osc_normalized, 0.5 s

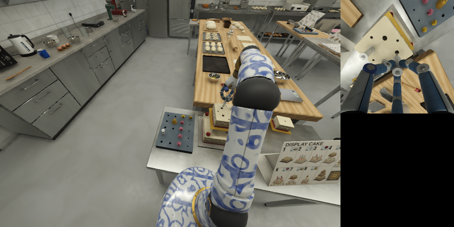R 588 -70 331, 2 1 -100, 92 39 2, 11, tips 0 -13 146, 12 6 146, -12 7 145. Base. Camera 16 165 800, 64 12 -76, 18 -98 0

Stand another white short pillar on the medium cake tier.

[-0.018, 0.011, -0.121, 0.000, 0.000, 0.000, 1.00, 0.000, 0.000, 0.000, 0.000, 0.000, 0.000, 0.000, 0.000, 0.000, 0.000, 0.000, 0.000]
